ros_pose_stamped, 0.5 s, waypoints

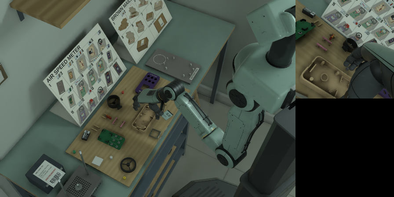R 503 88 834, 0 0 -100, 93 38 0, 94, tips 20 -1 149, 27 113 150, 5 112 150, -16 113 145. Base. Camera -284 667 2288, 47 -35 -81, -61 -79 -1
pose: {position: {x: 0.5033, y: 0.0885, z: 0.8337}, orientation: {x: 0.557, y: 0.830, z: 0.001, w: 0.001}}
gripper: {position: 0.0941}
thumb: {thumb_x: 0.0196, thumb_y: -0.0006, thumb_z: 0.1486}
index: {index_x: 0.0272, index_y: 0.1127, index_z: 0.1500}
middle: {middle_x: 0.0053, middle_y: 0.1125, middle_z: 0.1498}
ring: {ring_x: -0.0161, ring_y: 0.1134, ring_z: 0.1454}
base: {forward: 0.0000, left: 0.0000, turn_left: 0.000}

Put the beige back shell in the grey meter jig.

pose: {position: {x: 0.5031, y: 0.0885, z: 0.8066}, orientation: {x: 0.557, y: 0.830, z: 0.002, w: 0.001}}
gripper: {position: 0.0940}
thumb: {thumb_x: 0.0197, thumb_y: -0.0009, thumb_z: 0.1486}
index: {index_x: 0.0271, index_y: 0.1130, index_z: 0.1503}
middle: {middle_x: 0.0052, middle_y: 0.1134, middle_z: 0.1498}
ring: {ring_x: -0.0162, ring_y: 0.1136, ring_z: 0.1455}
base: {forward: 0.0001, left: 0.0000, turn_left: 0.000}
